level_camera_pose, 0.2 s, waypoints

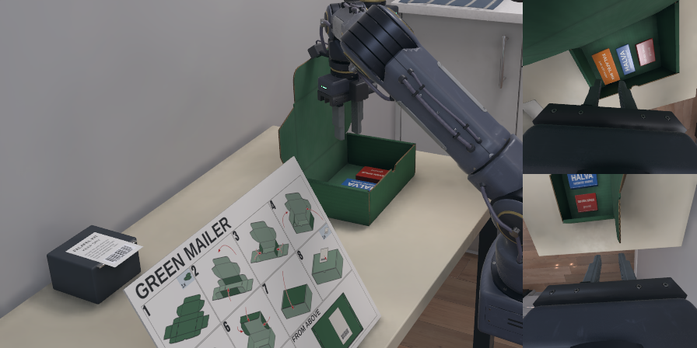R 201 611 1808, -5 99 -11, -86 1 51, 31. L 130 666 1552, 0 100 4, 83 -2 56, 32. Base. Camera 832, -3 44 90, 100 6 0
R550653702495599489414501551031 L533667638500600504583498556032 B500500500

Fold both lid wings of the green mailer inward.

R545649701495599489414501551031 L530661634501600505591497542032
